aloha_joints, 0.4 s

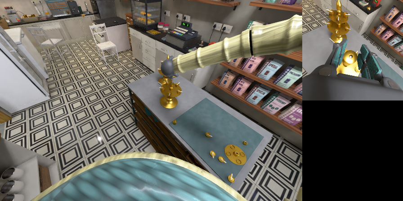R joints 118 6 55 103 55 62 112, 826 148 1174, 79 0 -62, 1 -100 0, 40. Torso joints 796. Base. Camera 123 30 1643, 62 26 -74, 39 -92 0
[2.066, 0.107, 0.957, 1.791, 0.957, 1.087, 1.963, 0.36, 0.796, 0.000, 0.000, 0.000]

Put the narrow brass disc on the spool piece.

[2.042, 0.101, 0.945, 1.790, 0.926, 1.089, 1.987, 0.30, 0.796, 0.000, 0.000, 0.000]
